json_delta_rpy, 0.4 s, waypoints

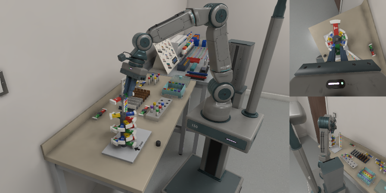R 498 -263 1084, 33 -7 -94, -5 -100 6, 14. Base. Camera 1112 292 1491, -71 -54 -46, -61 79 2

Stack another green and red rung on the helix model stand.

{"arm": {"position": {"x": 0.0, "y": -0.3, "z": -68.3}, "rotation": {"roll": 0.1, "pitch": 0.0, "yaw": 0.0}, "grip": 0.00}}
